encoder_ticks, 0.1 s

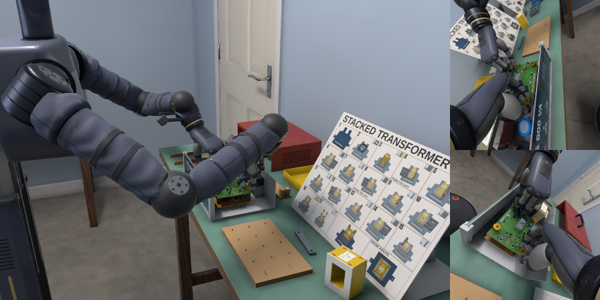R joints 50 27 -44 80 82 -87 -61, 544 -108 891, 0 -1 -100, -13 99 -1, 9, tips 13 33 123, 24 58 124, 6 56 123, -10 40 63, -21 39 57. L joints 48 31 -65 116 45 -71 22, 449 8 891, -1 1 -100, -61 79 1, 9, tips 15 -34 123, 23 -60 125, 6 -57 123, -10 -40 63, -21 -39 57. Torso joints 706. Base. Camera 244 -1076 1397, 22 90 -37, 97 -24 -2
2618,2353,1546,2955,2985,1058,1351,9,13,33,123,24,58,124,6,56,123,-10,40,63,-21,39,57,2599,2406,1305,3373,2563,1244,2293,9,15,-34,123,23,-60,125,6,-57,123,-10,-40,63,-21,-39,57,706,0,0,2048

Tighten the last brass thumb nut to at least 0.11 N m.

2547,2402,1574,3099,2858,1179,1662,0,18,52,117,22,51,121,5,52,121,-10,40,60,-21,39,55,2658,2421,1283,3286,2824,1321,1926,0,17,-51,118,22,-50,122,6,-51,121,-10,-40,61,-20,-39,55,706,0,0,2048
